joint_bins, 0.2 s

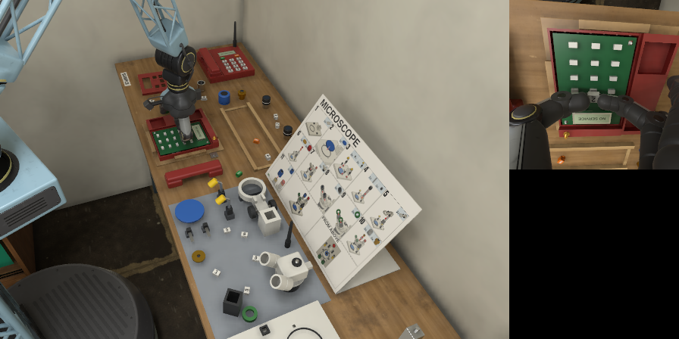R joints 9 38 13 123 -13 19 -55, 596 29 50, 2 6 -100, 38 92 6, 10, tips 0 -18 158, 30 110 168, 0 15 160, -30 112 168. Torso joints 493. Base. Camera 21 -802 933, 51 46 -72, 70 -71 5

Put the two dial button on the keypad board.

127 130 127 128 128 126 129 0 128 128 128 128 127 129 128 128 128 128 128 128 128 128 128 128
